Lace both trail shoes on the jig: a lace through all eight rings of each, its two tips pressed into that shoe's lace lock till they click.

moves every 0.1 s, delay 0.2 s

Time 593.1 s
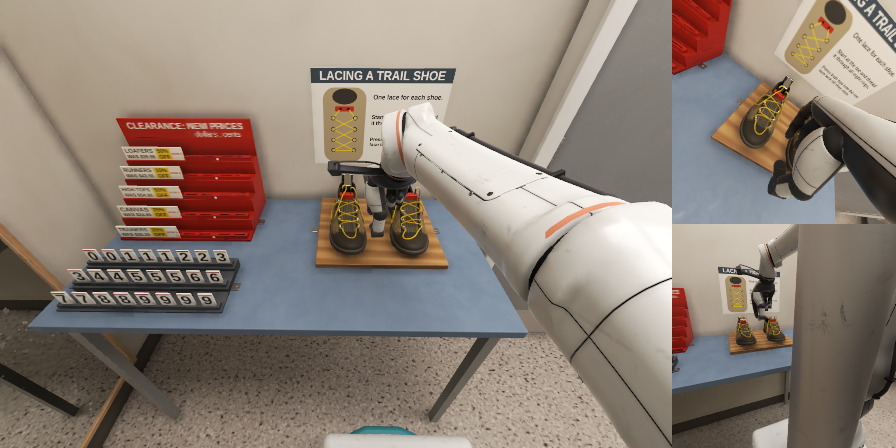C540 R523604379500600500501500600028t523531655i523601657m509562606r486557594l470555585e542538244

done
